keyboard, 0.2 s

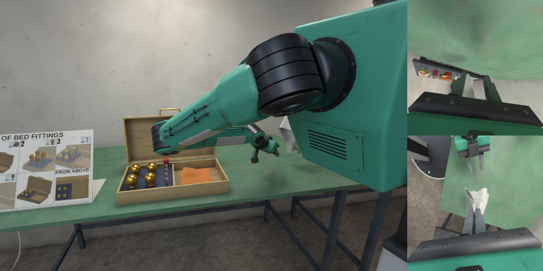R 416 143 951, 0 100 1, -64 -1 77, 3. L 324 382 908, 59 62 52, -65 -1 76, 38. Base. Camera 494, -1 30 95, 100 2 0

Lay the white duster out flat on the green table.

L> d1 z8
